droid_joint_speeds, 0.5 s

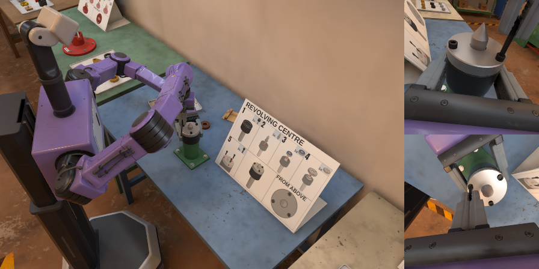R joints 129 9 68 92 102 91 -31, 435 41 1005, 0 1 -100, 96 -28 0, 4. L joints 61 57 102 109 141 44 -98, 462 30 926, 1 -98 -19, -100 -1 1, 74. Torso joints 682. Base. Camera 282 -899 1883, 17 68 -71, 97 -25 -1

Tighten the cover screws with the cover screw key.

[0.03, -0.01, -0.02, 0.02, 0.03, -0.02, 0.74, 1.00, 0.00, 0.00, 0.00, 0.00, 0.00, 0.00, 0.00, 0.33, 0.000, 0.000, 0.000, 0.000]
